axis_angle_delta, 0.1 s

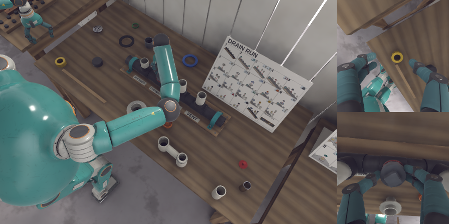R 600 -163 101, 1 0 -100, 13 -99 0, 48, tips 0 -34 145, 12 31 146, -12 32 146. L 363 437 163, 0 -1 -100, 87 -50 0, 71, tips 0 45 145, 12 -44 146, -12 -44 147. Base. Camera 54 -629 1101, 36 28 -89, 62 -78 1

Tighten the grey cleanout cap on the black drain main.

right position: -0.1 -0.2 0.0; rotation: -0.18 0.18 0.97 1.4; gripper: 5.2; thumb: 0.0 -0.2 0.0; index: 0.0 0.3 0.0; middle: 0.0 0.3 0.0
left position: 0.0 0.0 0.0; gripper: 7.2; thumb: 0.0 0.0 0.0; index: 0.0 0.0 0.0; middle: 0.0 0.0 0.0
base: 0.0 0.0 0.0
